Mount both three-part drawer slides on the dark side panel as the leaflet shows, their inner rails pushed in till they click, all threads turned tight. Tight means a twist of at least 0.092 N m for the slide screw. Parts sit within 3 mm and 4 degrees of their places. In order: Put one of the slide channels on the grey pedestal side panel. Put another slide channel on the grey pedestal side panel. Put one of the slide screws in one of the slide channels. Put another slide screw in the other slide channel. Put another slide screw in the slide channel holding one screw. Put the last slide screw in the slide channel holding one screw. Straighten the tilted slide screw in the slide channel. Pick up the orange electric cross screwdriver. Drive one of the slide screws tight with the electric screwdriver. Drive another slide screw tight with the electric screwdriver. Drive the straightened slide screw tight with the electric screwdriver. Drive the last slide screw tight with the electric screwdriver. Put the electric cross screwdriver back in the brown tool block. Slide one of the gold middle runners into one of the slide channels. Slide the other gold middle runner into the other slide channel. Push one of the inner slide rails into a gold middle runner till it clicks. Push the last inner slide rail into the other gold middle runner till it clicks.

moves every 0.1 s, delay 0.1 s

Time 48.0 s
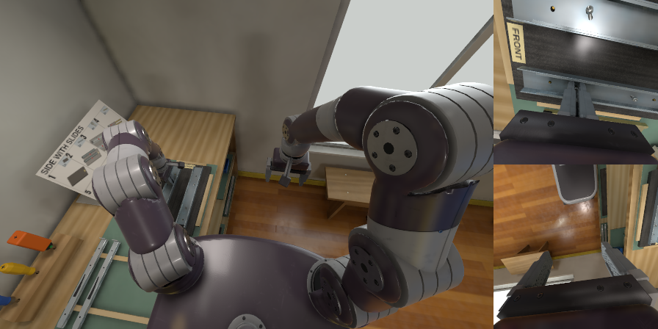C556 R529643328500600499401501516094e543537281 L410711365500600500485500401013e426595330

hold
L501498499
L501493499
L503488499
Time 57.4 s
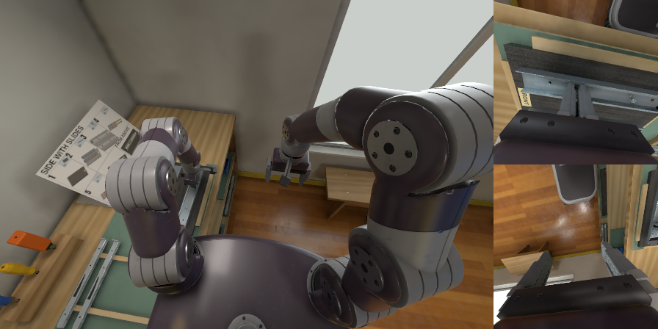C557 R529643328500600499401501516094e543537280 L438711360484599502485500401008e450591329

hold
L502500499
hold
hold
L501500499
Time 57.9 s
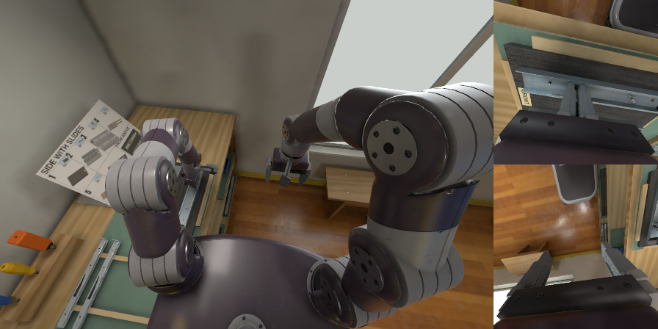C556 R530643328500600499401501516094e543537281 L438711360484599502485500401008e450591329

L500499499500500500512
hold
hold
hold
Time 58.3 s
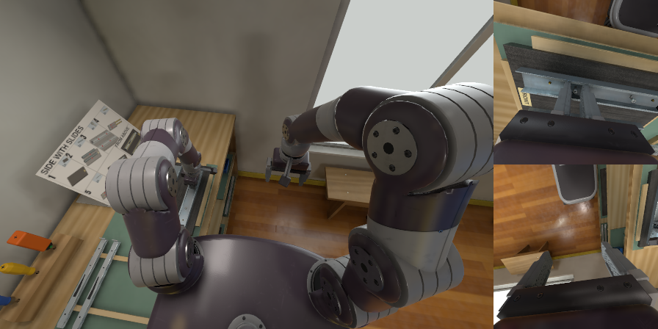C557 R529643328500600499401501516094e542537281 L437711360484599502485500401020e450591329

L500498499
L500493499
L500487499500500499500
L498481496499500491500
L493478492498499485500
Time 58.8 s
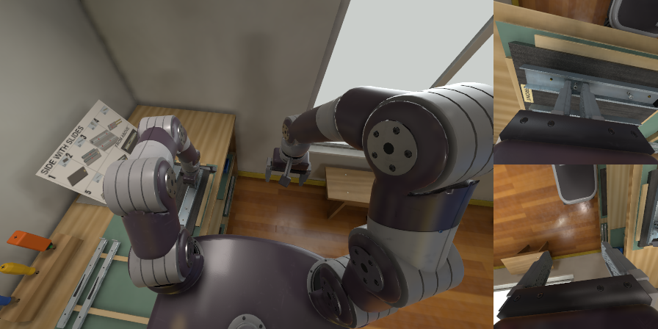C556 R529643328500600499401501516094e542537281 L437707360486599502485500401020e450589328

L473478483498499489500
L455480474500498497500
L446480468500497501500
L444479467500497503500
